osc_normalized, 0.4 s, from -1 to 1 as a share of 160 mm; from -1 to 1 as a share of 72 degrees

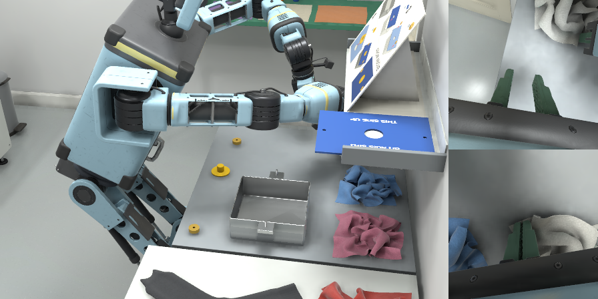R 645 39 17, 15 5 -99, -29 96 0, 2. L 536 172 111, 30 0 -95, 0 -100 0, 31. Base. Camera 498 -1561 1041, -13 84 -53, 99 13 -2

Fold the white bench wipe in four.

[-0.154, -0.115, 0.057, -0.004, -0.006, -0.081, 0.93, 0.000, 0.000, 0.000, 0.000, 0.000, 0.000, 0.44, 0.000, 0.000, 0.000]
